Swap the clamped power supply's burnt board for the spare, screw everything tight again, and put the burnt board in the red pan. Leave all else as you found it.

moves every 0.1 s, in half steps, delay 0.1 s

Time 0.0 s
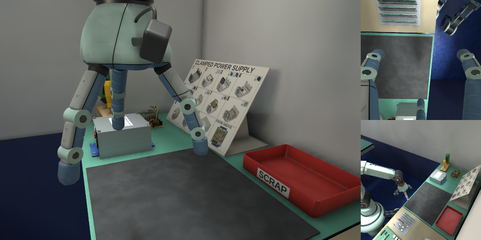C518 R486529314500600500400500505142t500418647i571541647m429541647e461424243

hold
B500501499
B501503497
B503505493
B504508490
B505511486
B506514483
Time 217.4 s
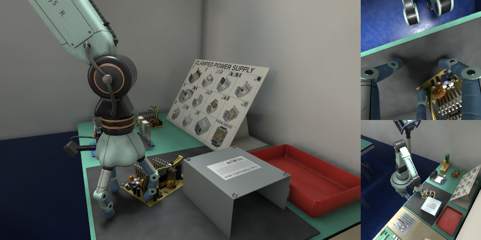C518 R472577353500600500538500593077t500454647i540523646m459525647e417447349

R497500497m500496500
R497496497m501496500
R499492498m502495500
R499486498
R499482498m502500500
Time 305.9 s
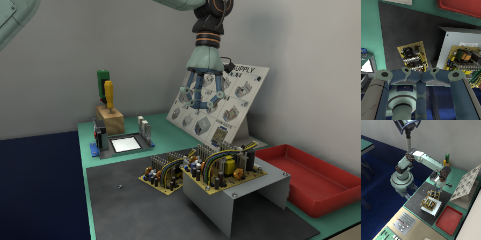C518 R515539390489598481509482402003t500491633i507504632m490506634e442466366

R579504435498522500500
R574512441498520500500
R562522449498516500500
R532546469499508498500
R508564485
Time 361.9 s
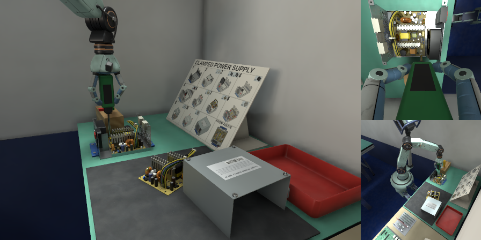C518 R438547442500600497400501508040t500473646i527516646m479513645e412450369

R498516500
R500516500
R500516500i464479477m533481477
hold
R498516500
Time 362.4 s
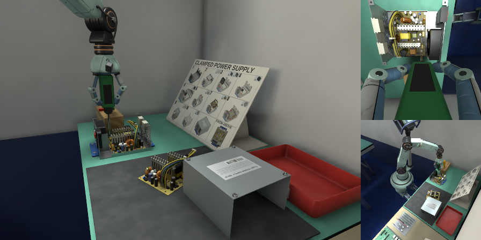C518 R438547442501600497400501508040t500473646i527516646m479513645e412450369

hold
hold
R500516500
hold
hold
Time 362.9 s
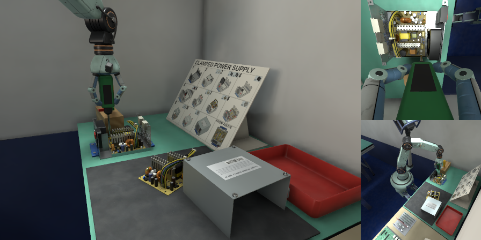C518 R438547442501600497400501508040t500473645i527516646m479514645e412450369

R498516501500500500500
hold
R500516500
R500516500
hold
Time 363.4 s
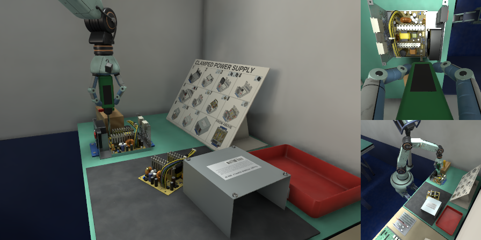C518 R438548442501600497400501508040t500473645i527516646m479514645e412450369

hold
hold
hold
R500516500
hold
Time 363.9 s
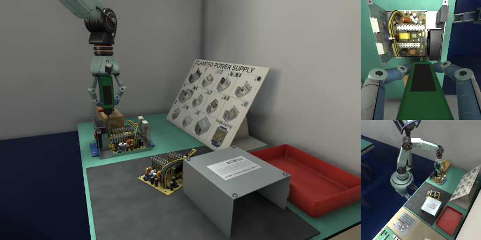C518 R438548442501600497400501508040t500473645i527516646m479514645e412450369

hold
Ri461480477m530478478
Ri458482477m525475480
Rt500528486i456485477m522472480
R501514496
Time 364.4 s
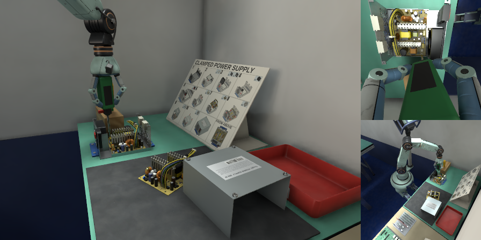C518 R438548443502600497400502506041t500474645i534512646m486519644e412450370

Ri455486476m521471480
Ri457482477m525475479
hold
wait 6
R499506498498500501500
R499498498498494501500
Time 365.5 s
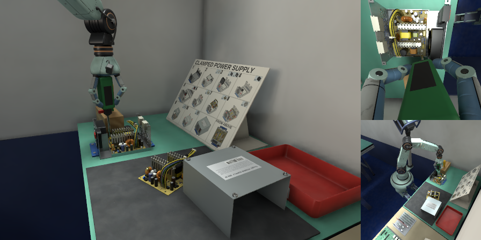C518 R438548443501600497400502506041t500474645i534512646m486519644e412450370

R499496498500484502500
R498496500500474502500
R500496500500468502500
R500494500500470500500t500529485i460480477m528479479
R500488500500482500500
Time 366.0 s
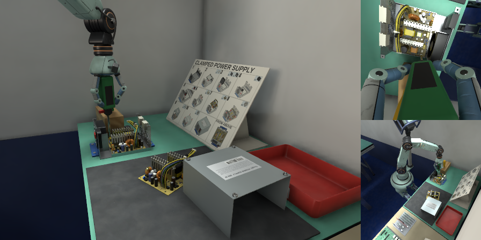C518 R438548442502600497401501484040t500474645i531514646m482516644e412450369

R500482500i462478477m530481478
R500484500500514500500
R502488500500534500500
R505488505500540500500
R509488513500536500500
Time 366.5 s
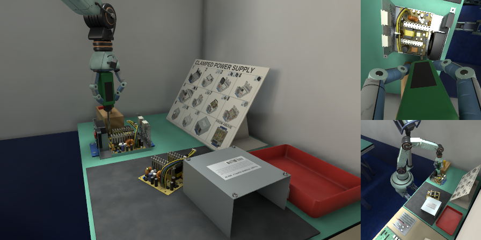C518 R439544442501600497400501494038t500474645i531515646m485515644e411450368

R523486526500520500500t500529485i462476477m525484482
R539488536
R553492535i463475477m525485483
R561498527500500500500
R555504511i463474476
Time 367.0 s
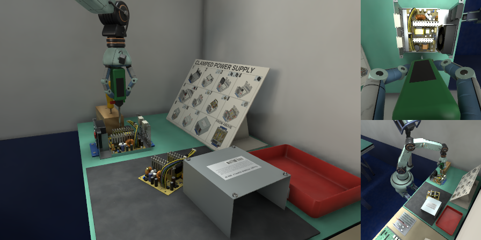C518 R448542450501600497400501507037t500474645i532514646m487515643e415454375

R543508500
R523504497
R506498499i461475476m523485484
hold
R500498500
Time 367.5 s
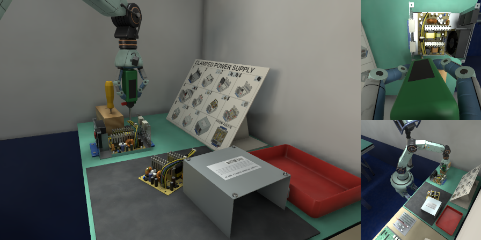C518 R456543451501600497400501507037t500474645i533513646m489515642e418457378

R500500500i461474475m522486485
R499504504495500497500
R498508508491500496500
R497510512489500495500
R498508510491500494500m520485486
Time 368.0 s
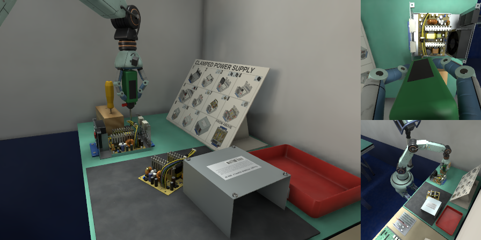C518 R456544452503600492400503507038t500474645i534512646m490516642e419458380

R499504504
R500500500498500500500
hold
hold
R498500501
R496504501502500500500m519486487
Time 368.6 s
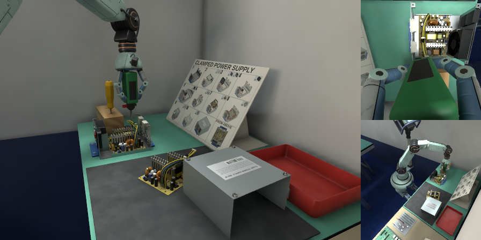C518 R456546453505599489400506507038t500474645i534512646m490516643e419460383

R498508501
R500508500
R500510500
R498512500
R500516500i461474475m518486488
